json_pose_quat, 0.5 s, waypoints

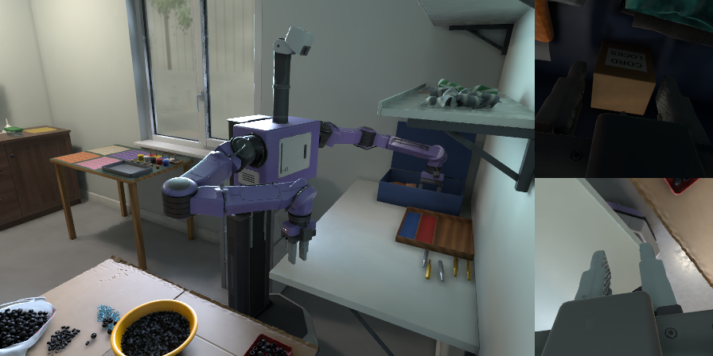R 343 -254 91, 1 0 -100, -32 -95 0, 30. L 464 643 59, 1 -9 -100, 98 21 -1, 68. Base. Camera 841 -969 651, -62 71 -33, 75 66 2
{"right": {"position": [0.343, -0.254, 0.091], "rotation": [0.001, 0.987, -0.160, 0.004], "gripper": 0.030}, "left": {"position": [0.464, 0.643, 0.059], "rotation": [0.034, 0.628, 0.776, -0.032], "gripper": 0.068}, "base": [0.000, 0.000, 0.000]}

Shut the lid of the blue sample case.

{"left": {"position": [0.443, 0.648, 0.155], "rotation": [0.029, 0.677, 0.735, -0.029]}}
